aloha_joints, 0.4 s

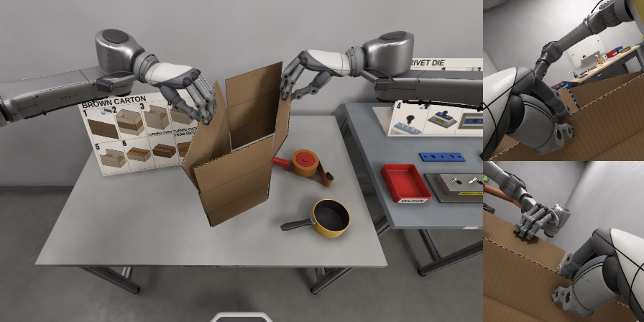R joints 73 66 -90 92 0 42 83, 628 -118 1224, -5 58 -81, 19 80 56, 0, tips 17 42 133, 25 55 135, 6 55 136, -11 57 131. L joints 65 57 -73 87 -20 67 91, 538 84 1226, -30 -50 -81, 21 79 -57, 0, tips 18 -46 132, 24 -60 135, 7 -58 135, -11 -57 131. Torso joints 897. Base. Head 0 52. Camera 133 -2 1589, 62 0 -79, 0 -100 0
[1.132, 1.002, -1.276, 1.526, -0.357, 1.168, 1.594, 0.00, 0.018, -0.046, 0.132, 0.024, -0.060, 0.135, 0.007, -0.058, 0.135, -0.011, -0.057, 0.131, 1.274, 1.149, -1.567, 1.601, 0.007, 0.738, 1.449, 0.00, 0.017, 0.042, 0.133, 0.025, 0.055, 0.135, 0.006, 0.055, 0.136, -0.011, 0.057, 0.131, 0.897, 0.000, 0.000, 0.000, -0.001, 0.902]

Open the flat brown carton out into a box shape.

[1.073, 0.972, -1.304, 1.297, -0.351, 1.335, 1.451, 0.00, 0.016, -0.078, 0.115, 0.020, -0.033, 0.120, 0.006, -0.045, 0.128, -0.011, -0.053, 0.129, 1.176, 1.076, -1.540, 1.644, 0.001, 0.619, 1.374, 0.00, 0.017, 0.079, 0.114, 0.019, 0.031, 0.122, 0.006, 0.040, 0.126, -0.011, 0.043, 0.123, 0.897, 0.000, 0.000, 0.000, -0.001, 0.902]
